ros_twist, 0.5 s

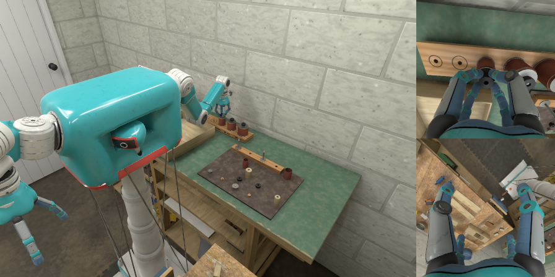R 298 -379 454, 1 -9 -100, 2 100 -9, 126, tips 0 -73 123, 72 0 123, 0 72 123, -72 0 123. L -93 742 105, 0 2 -100, 65 76 1, 23, tips 0 16 123, 15 0 124, 0 -20 123, -21 0 124. Base. Camera 775 -360 901, -55 61 -58, 75 66 -1

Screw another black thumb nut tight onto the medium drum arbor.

right_twist: {linear: {x: 0.000, y: 0.000, z: 0.000}, angular: {x: 0.00, y: 0.00, z: 0.00}}
right_gripper: {position: 0.126}
right_thumb: {thumb_x: 0.000, thumb_y: 0.000, thumb_z: 0.000}
right_index: {index_x: 0.000, index_y: 0.000, index_z: 0.000}
right_middle: {middle_x: 0.000, middle_y: 0.000, middle_z: 0.000}
right_ring: {ring_x: 0.000, ring_y: 0.000, ring_z: 0.000}
left_twist: {linear: {x: 0.001, y: -0.001, z: 0.000}, angular: {x: -0.01, y: 0.00, z: -0.68}}
left_gripper: {position: 0.005}
left_thumb: {thumb_x: 0.000, thumb_y: -0.013, thumb_z: -0.006}
left_index: {index_x: -0.010, index_y: 0.000, index_z: -0.007}
left_middle: {middle_x: 0.000, middle_y: 0.018, middle_z: -0.007}
left_ring: {ring_x: 0.020, ring_y: 0.000, ring_z: -0.008}
cmd_vel: {linear: {x: 0.000, y: 0.000}, angular: {z: 0.000}}
